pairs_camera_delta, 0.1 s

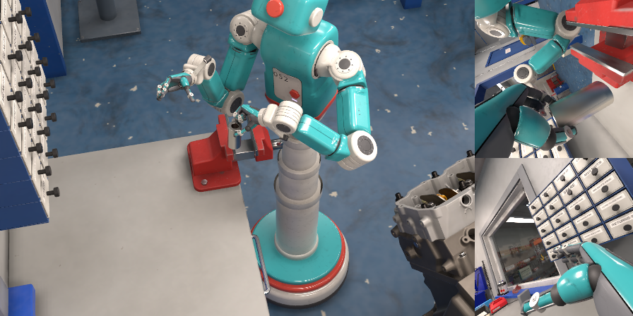R -145 -149 1832, 13 74 -66, -92 -16 -35, 63, tips 10 -8 81, 14 69 82, 3 70 83, -8 70 80, -19 69 68. L -8 -76 1873, -78 52 34, 24 76 -61, 18, tips 11 -9 82, 11 -45 83, 4 -30 42, -7 -28 37, -15 -28 33. Camera 1661, -4 -61 -79

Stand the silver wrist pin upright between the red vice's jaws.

R: position x=+0 y=+0 z=+0 | L: position x=+8 y=-31 z=+32 rotation rx=+0.4 ry=+5.5 rz=+7.1 grip=-15 thumb thumb_x=+1 thumb_y=-25 thumb_z=-7 index index_x=+3 index_y=+23 index_z=-9 middle middle_x=+0 middle_y=+0 middle_z=+0 ring ring_x=+0 ring_y=+0 ring_z=+0 little little_x=+0 little_y=+0 little_z=+0
